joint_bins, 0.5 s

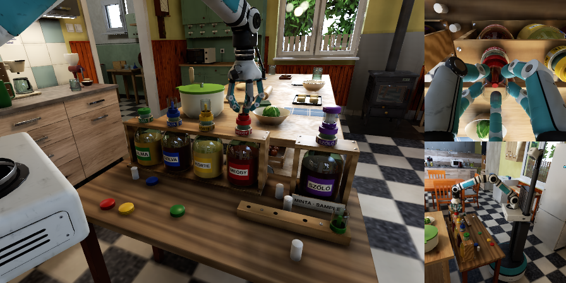R joints -5 43 70 0 66 -52, 718 54 291, 0 0 -100, 56 83 0, 34, tips 0 -26 146, 25 -6 146, 14 20 147, -14 21 147, -24 -8 146. Torso joints 693. Base. Camera 117 -390 491, 65 65 -40, 69 -72 -3

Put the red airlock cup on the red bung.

136 114 126 128 144 120 92 128 118 128 138 124 129 136 138 128 120 136 128 118 125 129 128 128 128 128
